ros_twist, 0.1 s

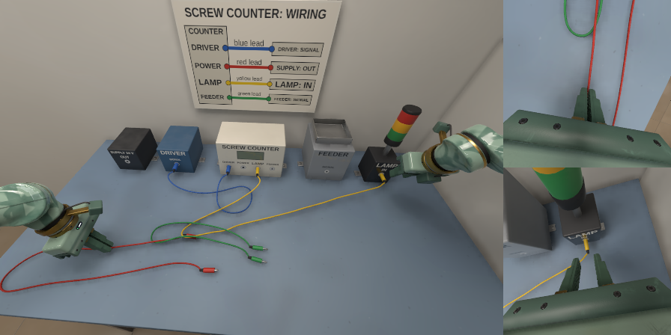R 583 -399 117, 49 0 -87, 0 -100 -1, 26. L 354 401 27, 3 -26 -97, -99 -12 1, 3. Base. Head 4 46. Camera 153 5 559, 69 5 -72, 6 -100 0

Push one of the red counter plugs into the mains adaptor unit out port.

right_twist: {linear: {x: 0.000, y: 0.000, z: 0.000}, angular: {x: 0.00, y: 0.00, z: 0.00}}
right_gripper: {position: 0.026}
left_twist: {linear: {x: 0.056, y: 0.143, z: 0.008}, angular: {x: 0.02, y: 0.00, z: -0.46}}
left_gripper: {position: 0.000}
cmd_vel: {linear: {x: 0.000, y: 0.000}, angular: {z: 0.00}}
head: {pan: 0.00, tilt: 0.00}
